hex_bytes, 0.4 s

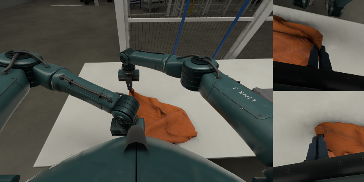R -41 464 444, -1 100 0, 100 1 1, 3. L -29 451 152, -1 100 0, -100 -1 0, 5. Base. Head 0 48. Camera 1360, 0 74 67, 100 0 0

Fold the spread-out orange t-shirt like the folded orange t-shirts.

7E379A9A2800800800FFA81787094280C803815F5A800800800800800
